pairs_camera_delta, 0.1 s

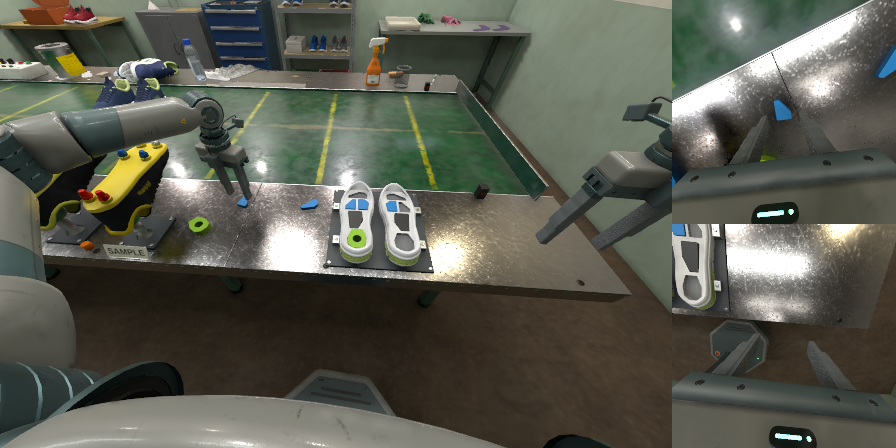R 442 27 418, 0 65 76, 99 11 -9, 88. L -314 -101 726, 0 65 76, 94 26 -22, 57. Base. Head 8 49. Camera 543, 0 -65 -76

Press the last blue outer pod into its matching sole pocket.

R: position x=+0 y=+0 z=+0 | L: position x=-1 y=+4 z=+5 | base forward=+0 left=+0 turn_left=+0.0 | head pan=-0.1 tilt=-0.1
